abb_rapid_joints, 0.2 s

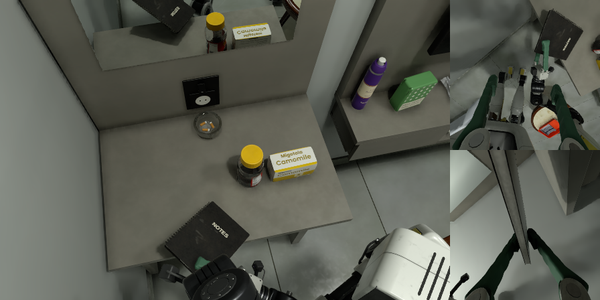R joints 27 30 -67 117 62 10 116, 488 -153 115, 96 15 25, 17 39 -91, 12. L joints 159 -9 -90 100 -75 35 -156, 378 -93 312, -1 0 -100, 0 -100 0, 124. Torso joints 377. Camera 333 -45 1120, 25 -38 -89, -84 -55 0
T_ROB_R: MoveAbsJ [27.2,29.7,-66.8,117.0,61.9,9.7,116.2], vmax, fine, tool0;
T_ROB_R: g_MoveTo 12.1;
T_ROB_L: MoveAbsJ [159.2,-9.4,-89.9,100.2,-75.5,35.1,-155.7], vmax, fine, tool0;
T_ROB_L: g_MoveTo 124.0;
Set_torso [376.8];

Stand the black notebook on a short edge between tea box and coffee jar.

T_ROB_R: MoveAbsJ [22.1,29.1,-65.9,119.9,66.6,17.4,120.1], vmax, fine, tool0;
T_ROB_R: g_MoveTo 0.0;
